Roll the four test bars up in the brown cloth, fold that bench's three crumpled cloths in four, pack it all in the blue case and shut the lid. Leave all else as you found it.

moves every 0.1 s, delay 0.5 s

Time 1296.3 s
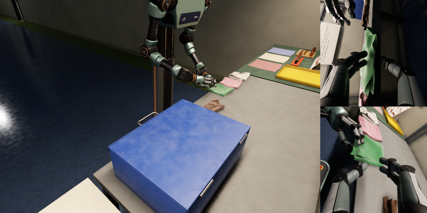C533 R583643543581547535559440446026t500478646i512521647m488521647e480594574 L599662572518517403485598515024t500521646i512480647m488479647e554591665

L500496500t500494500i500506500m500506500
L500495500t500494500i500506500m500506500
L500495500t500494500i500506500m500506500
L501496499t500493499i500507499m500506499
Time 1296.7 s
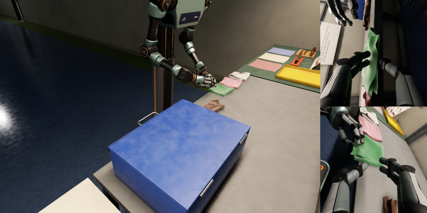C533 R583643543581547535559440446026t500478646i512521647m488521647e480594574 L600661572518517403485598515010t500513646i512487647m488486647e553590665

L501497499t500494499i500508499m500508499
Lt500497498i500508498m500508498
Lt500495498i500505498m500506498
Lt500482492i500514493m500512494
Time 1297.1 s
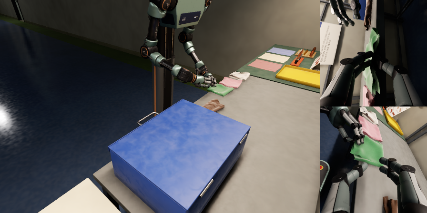C533 R583643543581547535559440446026t500478646i512521647m488521647e480594574 L600659572517517403485598515001t500509647i512491648m488491648e552590666

Lt500471484i500522488m500520489
Lt500464476i500528483m500527484
Lt500465477
hold
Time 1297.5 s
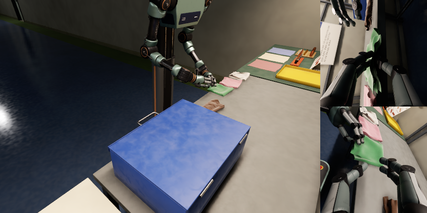C533 R583643543581547535559440446026t500478646i512521647m488521647e480594574 L600658572517517403485598515000t500510647i512493649m488493648e552590667

hold
Li500528484
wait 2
R493499498497502500500t500496500i500504500m500504500 L501492500501500502500
R485499496495504500500t500493500i500507500m500507500 L501486501503501504500
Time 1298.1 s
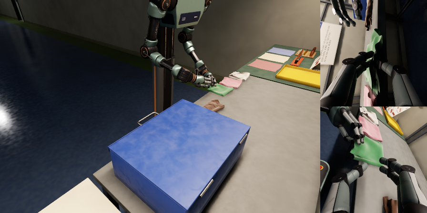C533 R583643543581547535559440446026t500478646i512521647m488521647e480594574 L600658572517517403485598515000t500508647i512494648m488493647e552590667

R481499495494505500500 L500482502504502505500
R481498496494506500500 L499482503504502505500t500470482i500524487m500522488
R482498496494506500500 L500479503504502506500t500476487i500519490m500518491
R482499496493506500500 L503476503505502507500t500481491i500515493m500514494
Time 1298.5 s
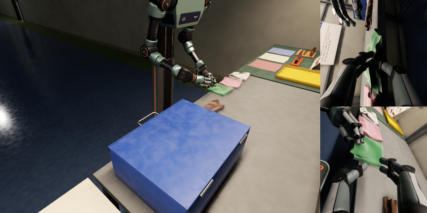C533 R583643543581547535558440446026t500478646i512521647m488521647e479593575 L600658572517517403484598515000t500508647i512494648m488494647e551589667

R482499495492506500500 L505474503505503507500
R482498495492506500500 L506473502505502508500
R482499496493507500500 L507472502506502508500
R482499496493507500500 L507471502506502508500
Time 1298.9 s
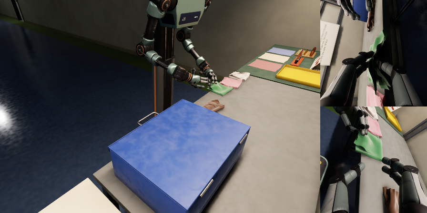C533 R577642541583549526555436447039t500471646i512527647m488527647e472591577 L600652572514523404479596520000t500508647i512494648m488494647e548587670

R483499496492507500500 L507472502505502508500
R483498495492506500500 L507472502505501508500
R483499496492506500500 L508473503506500507500
R483499496492507499500 L510474504507499506500
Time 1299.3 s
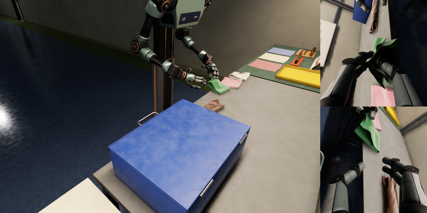C533 R568642539585552512550430450040t500471646i512528647m488528647e460585580 L602640573507533406469590529000t500508647i512494648m488493648e546584677

R485499496493507500500 L513477506507498504500
R485499496493506500500 L516478508507497503500
R486499496493506500500 L518479508507496502500
R485500497493506500500 L518479508507495502500
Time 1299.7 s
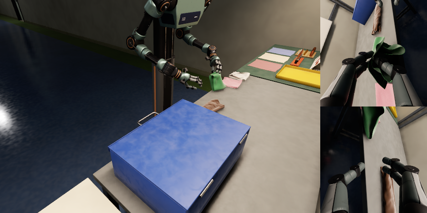C533 R561642536585552498546424453040t500471646i512528647m488528647e453579584 L604629575501541409460584537000t500508647i512494648m488493648e549583681

R486499496493507500500 L518480508507495502500
R486499496493506500500 L517480509507495502500
R486499497493506500500 L517480508507495502500
R486499497493506500500 L517480508507495502500
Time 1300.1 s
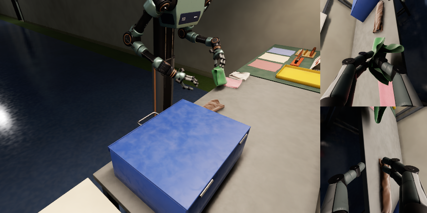C533 R554641534585551485541419457040t500471646i512528647m488528647e449574587 L610620578501550414454577544000t500508647i512494648m488493648e557584687

R486499496493506500500 L518479508507495501500
R487499496493506500500 L517480508507495501500
R491500498495504500500 L511488505505497501500
R497500499
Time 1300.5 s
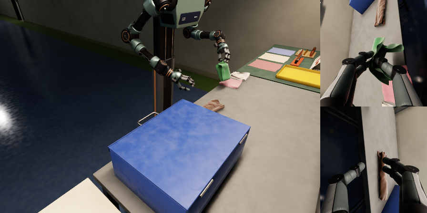C533 R548641532583549473538415462040t500471646i512528647m488528647e446570591 L617611581506559420449571549000t500508647i512494648m488493648e570583693

hold
hold
L499499500
hold
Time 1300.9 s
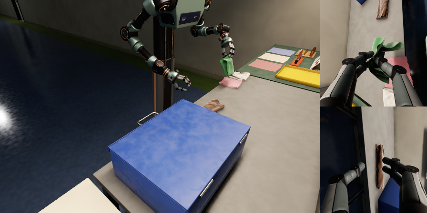C533 R542641531580546461535412467040t500471646i512528647m488528647e445567594 L625603585510567426444565552000t500508647i512494648m488493648e587580698

R501500500
hold
hold
hold
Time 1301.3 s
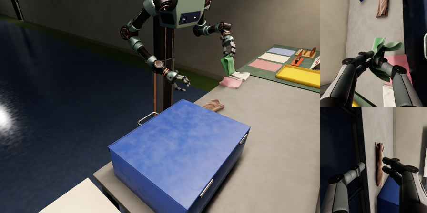C533 R542641530580545460534412468040t500471646i512528647m488528647e445567594 L625603585510568427444564552000t500508647i512494648m488493648e587580698

hold
hold
hold
R500498499 L500498499
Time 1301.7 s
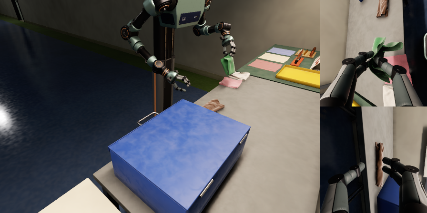C533 R542641531580545460534412468040t500471646i512528647m488528647e446568594 L625603585510568427444564552000t500508647i512494648m488493648e587579698

R500493499e500494500 L500493499e499495499
R500486500e500485500 L500485500e499486499
R500478500e500478500 L500478500e501478501
R500473500e498476500 L500473500e505476502
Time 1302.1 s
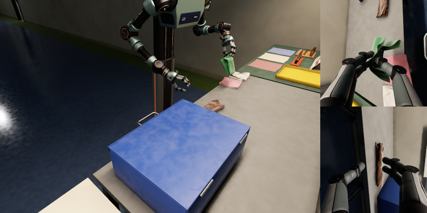C533 R542641530580545460534412468040t500471646i512528647m488528647e446568594 L625603585510568427444564552000t500508647i512494648m488493648e587579698

R500473500e498476500 L500473500e505476502
R500476500e499477500 L500476500e503477501
R500478500e500479500 L500478500e500478500
R500478500e500479500 L500478500e500479500
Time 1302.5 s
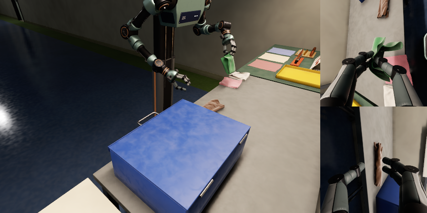C533 R542637530580545461534412468040t500471646i512528647m488528647e445562594 L625599585510568427444564552000t500508647i512494648m488493648e587574698

R500479500e501479500 L500479500e499479500
R500483499e502481500 L500483500e495481498
R500489499e503486500 L500489500e492485497
hold
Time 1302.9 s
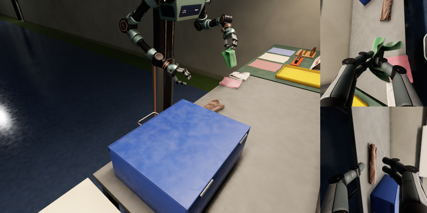C533 R542626530580545461534412468040t500471646i512528647m488528647e445552594 L625588585510568427444564552000t500508647i512494648m488493648e589565699

R500499500
hold
hold
hold
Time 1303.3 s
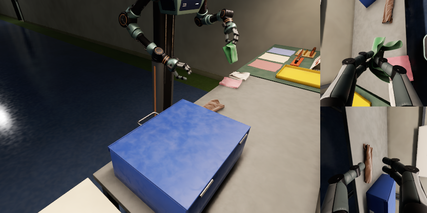C533 R542618530580545460534412468040t500471646i512528647m488528647e445545594 L625580585510568427444564552000t500508647i512494648m488493648e587557698

hold
B500496500
B501489500
B502480500
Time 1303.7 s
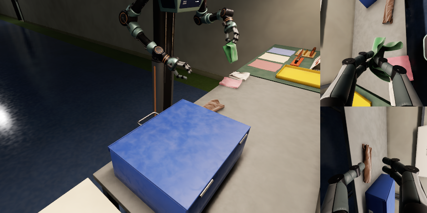C533 R542618530580545460534412468040t500471646i512528647m488528647e446544594 L625580585510568427444564552000t500508647i512494648m488493648e587556698

B504472500
B505464500
B505456500
B505450500
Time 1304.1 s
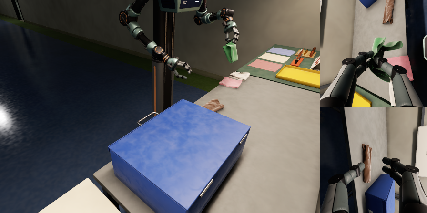C533 R542618530580545460534412468040t500471646i512528647m488528647e445544594 L625580585510567427444564552000t500508647i512494648m488493648e587556698

B506445500
B507439500
B508434500
B508432500
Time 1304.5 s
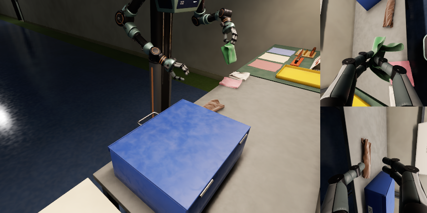C533 R534618519580545460534412468040t500471646i512528647m488528647e436544580 L617580574509567427444564552000t500508647i512494648m488493648e577557685

B509428500
B509426500
L498499498 B508428500
B508429500
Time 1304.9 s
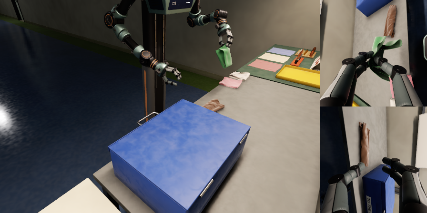C533 R520618500580545460534412468040t500471646i512528647m488528647e421544561 L603580555510567427444564552000t500508647i512494648m488493648e562556665

B508428500
B508433500
B507436500
B507443500
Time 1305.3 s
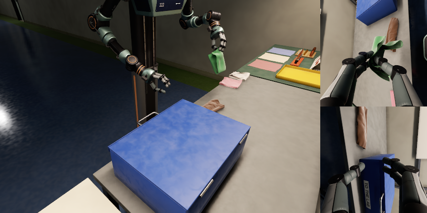C533 R501618475580545461534412468040t500471646i512528647m488528647e403544536 L584580530510568427444564552000t500508647i512494648m488493648e544556640

B506447500
B506454500
B505460500
B504468500
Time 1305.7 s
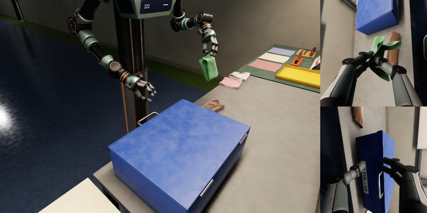C533 R484618452580545461534412468040t500471646i512528647m488528647e386544513 L566580506510568427444564552000t500508647i512494648m488493648e527556617

B502476500
B501485500
hold
hold
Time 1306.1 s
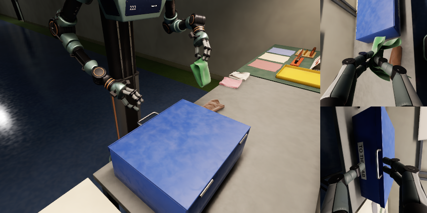C533 R471618434580545461534412468040t500471646i512528647m488528647e374544496 L554580488510568427444564552000t500508647i512494648m488493648e515556601

hold
hold
hold
hold
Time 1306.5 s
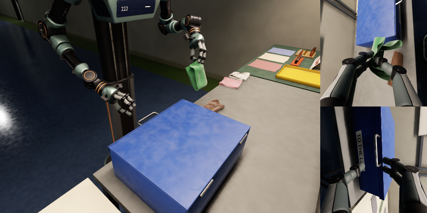C533 R465618426580545461534412468040t500471646i512528647m488528647e369544490 L548580481510568427444564552000t500508647i512494648m488493648e510556595

hold
hold
hold
hold
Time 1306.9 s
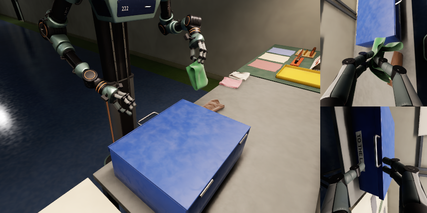C533 R466618428580545460534412468040t500471646i512528647m488528647e369544491 L549580482510567427444564552000t500508647i512494648m488493648e510556595

hold
hold
hold
hold
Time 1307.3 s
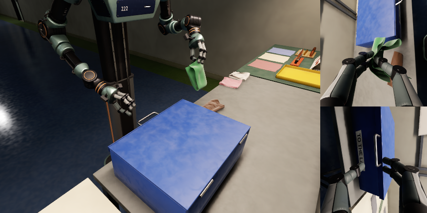C533 R466618427580545461534412468040t500471646i512528647m488528647e369544491 L548580482510568427444564552000t500508647i512494648m488493648e510556595

hold
hold
hold
hold
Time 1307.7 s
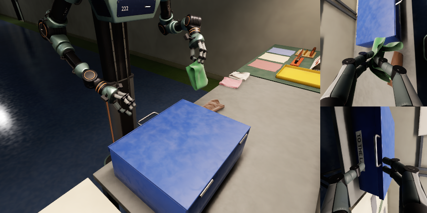C533 R466618427580545461534412468040t500471646i512528647m488528647e369544491 L549580482510568427444564552000t500508647i512494648m488493648e510556595

hold
hold
hold
hold
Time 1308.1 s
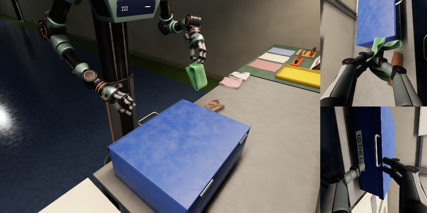C533 R466618427580545461534412468040t500471646i512528647m488528647e369544491 L549580482510568427444564552000t500508647i512494648m488493648e510556595

hold
R509502497t500503500i500498500m500497500
R518505495501499500500t500506500i500495500m500495500
R523505493501498499500m500495500
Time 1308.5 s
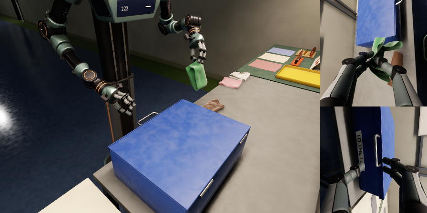C533 R466618427580545461534412468040t500471646i512528647m488528647e369544491 L549580482510568427444564552000t500508647i512494648m488493648e510556595

R522505494t500506500i500495500m500495500
R521506494t500505500i500495500m500495500
R518506494501499500500t500503499i500498499m500498499
R514505495t500506498i500496499m500495499
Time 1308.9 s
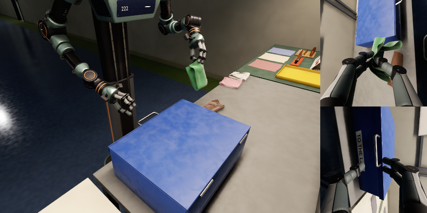C533 R468618426580545461534412468038t500472646i512527647m488527647e373547491 L548580482510568427444564552000t500508647i512494648m488493648e510556595

R512505495t500501500i500498500m500499500
R511505495500499500500
R510506495t500498501
R506503497
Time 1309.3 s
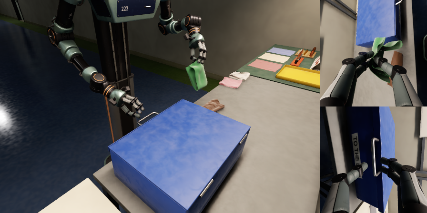C533 R477621424581545462534412468025t500479646i512521647m488521647e380554491 L549580482510568427444564552000t500508647i512494648m488493648e510556595

hold
hold
R499500500
Rt500504500i500496500m500496500
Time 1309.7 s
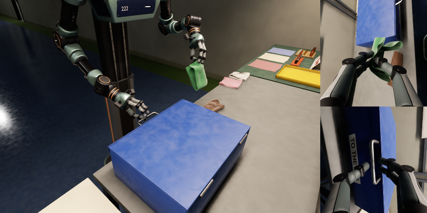C533 R483623422582545464534412468021t500481645i512519646m488519646e385557489 L549580482510568427444564552000t500508647i512494648m488493648e510556595

Rt500505500m500495500
Rt500505500i500495500m500495500
Rt500505500i500495500m500495500
Rt500505500i500495500m500495500
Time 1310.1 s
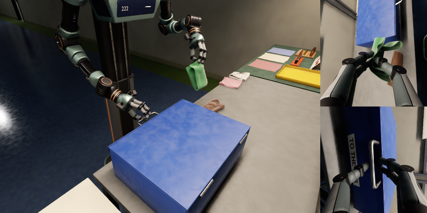C533 R484624422582545464535412468022t500480646i512519646m488519647e385558489 L549580482510568427444564552000t500508647i512494648m488493648e510556595

Rt500503500i500495500m500495500
Rt500499500i500495500m500495500
Rt500499499i500495500m500495500
Ri500499500m500495500
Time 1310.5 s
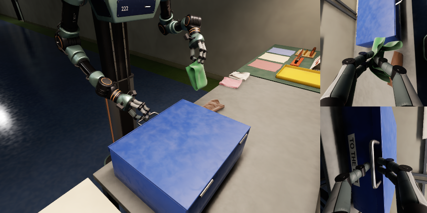C533 R484624422582545464535412468013t500485646i512515646m488515647e385558489 L549580482510568427444564552000t500508647i512494648m488493648e510556595

Rt500505498i500497499m500498499
Rt500513495i500492496m500493496
Rt500520491i500486493m500488493
Rt500521490i500484492m500486493
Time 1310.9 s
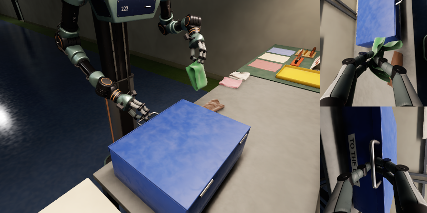C533 R484624422582545464535412468007t500486646i512510647m488509647e385558489 L549580482510568427444564552000t500508647i512494648m488493648e510556595

R499499500
Ri500484492
R498500502t500513494i500482492m500489495
R499500502
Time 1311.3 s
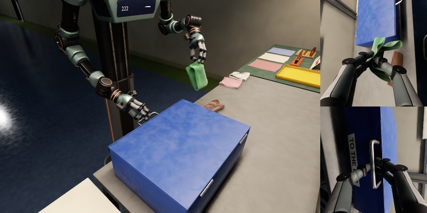C533 R484624421582545464535412468001t500488645i512508646m488506645e386558489 L549580482510568427444564552000t500508647i512494648m488493648e510556595

R500500501
R500500501t500513493m500490495
R500500501t500514493m500490495
hold
